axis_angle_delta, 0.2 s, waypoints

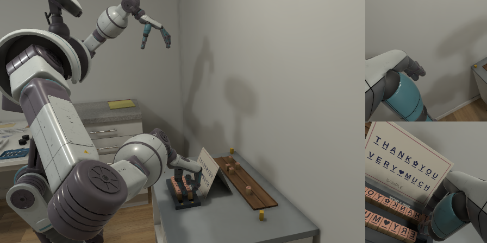R 492 -197 50, 3 -1 -100, 100 -7 3, 3, tips 22 41 153, 24 74 155, 9 55 78. L 480 462 584, 0 0 -100, -100 0 0, 119, tips 21 14 152, 30 -130 154, 6 -130 154. Base. Camera 278 -1092 619, 20 93 -30, 97 -22 -3

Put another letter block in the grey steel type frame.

right position: 0.1 0.0 -0.5; rotation: 0.54 -0.83 0.12 0.1; gripper: 0.2; thumb: 0.0 -0.1 0.0; index: 0.0 0.1 0.0; middle: 0.0 0.0 0.0
left position: 0.0 0.0 0.0
base: 0.0 0.0 0.0
